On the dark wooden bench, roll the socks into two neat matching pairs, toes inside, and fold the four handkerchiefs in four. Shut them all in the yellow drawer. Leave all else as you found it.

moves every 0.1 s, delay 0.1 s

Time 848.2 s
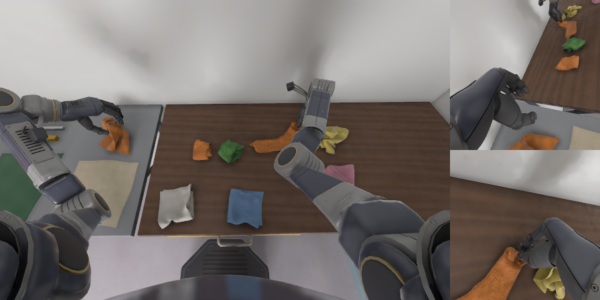C558 R585657385485597480556525579000t515541625i522551626m508551625r487547622l472549609e547602302 L408617348519597515424525440040t515481625i521426626m504425625r488425622l472423609e414615277 E500557

hold
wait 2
R501500499501500499500
R501502499502500499500
R500504499503500498500
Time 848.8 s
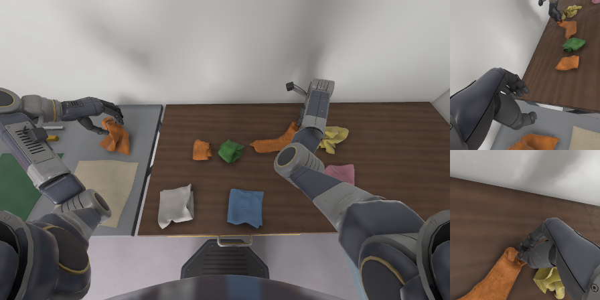C558 R585657385487597481556524579000t515541625i522551626m508551625r487547622l472549609e547603301 L408617348519597515424525440040t515481625i521426626m504425625r488425622l472423609e414615277 E500557

R500505499504500497500
R501505499505500497500
R501504498505500497500
R500503498504500498500
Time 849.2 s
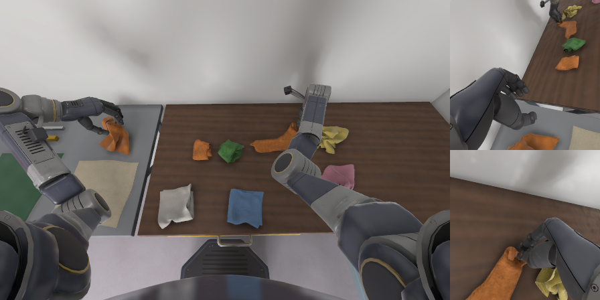C558 R585659385491599487557516581000t515541625i522551626m508551625r487547622l472549609e545607298 L408617348519597515424525440040t515481625i521426626m504425625r488425622l472423609e414615277 E500557

R500502499503500498500
hold
hold
hold
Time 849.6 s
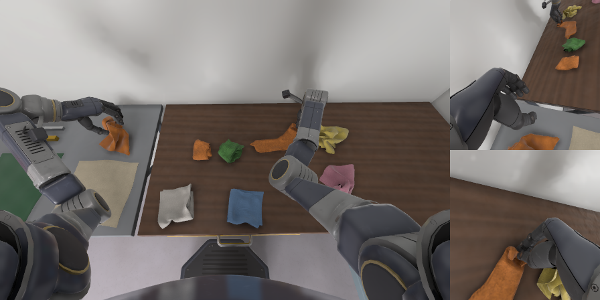C558 R585660385493599490557512581000t515541625i522551626m508551625r487547622l472549609e544608296 L408617348519597515424525440040t515481625i521426626m504425625r488425622l472423609e414615277 E500557

Rt504536480i497479490m497491495r500502500l499502501
Rt502515492i498496497m497502498r500508500l498508501
Rt500488499i499515500m498514500r498526502l499519501
Rt501478500i500520500m499519501r499525500l500521500
